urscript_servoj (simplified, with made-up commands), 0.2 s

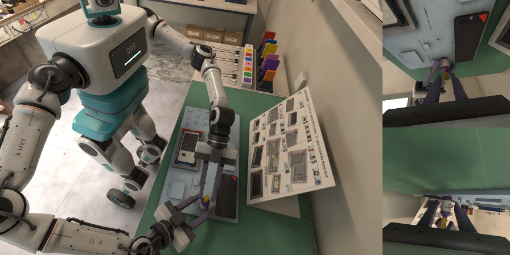R joints 58 68 -90 82 -6 41 -113, 535 -263 839, 46 81 -36, -87 50 0, 51. L joints 79 -8 -88 55 -84 44 -25, 533 -259 893, 12 -70 -71, 99 17 0, 30. Torso joints 334. Base. Camera 530 -505 1505, -18 62 -77, 93 35 6
right: servoj([1.0117, 1.1943, -1.5633, 1.4287, -0.1005, 0.7128, -1.9675])
right: rq_move(154)
left: servoj([1.3734, -0.1399, -1.5372, 0.9540, -1.4584, 0.7716, -0.4413])
left: rq_move(195)
set_torso([0.334])
set_base([0.000, 0.000, 0.0000])

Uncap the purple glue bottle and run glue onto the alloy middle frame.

right: servoj([1.0115, 1.1934, -1.5630, 1.4278, -0.1010, 0.7123, -1.9670])
left: servoj([1.3735, -0.1399, -1.5382, 0.9549, -1.4604, 0.7699, -0.4386])
set_base([0.000, 0.000, -0.0001])
